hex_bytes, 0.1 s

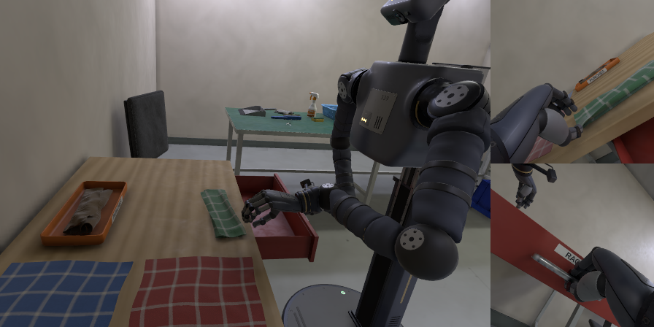R 265 573 1014, -85 50 -14, -49 -87 -8, 0, tips 15 41 124, 21 52 126, 4 46 123, -12 50 122, -27 58 109. L 58 435 709, -64 77 -8, 76 64 10, 26, tips 15 -27 124, 21 -68 125, 4 -68 125, -12 -68 121, -27 -70 109. Base. Camera 1279, 3 36 93, 100 -9 0

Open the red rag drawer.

7FC7E07C4800800800FFF8027F080E800800800800800800800800800800800800800800800800800800B9E800800800800800800800800800800800800800800800800800800
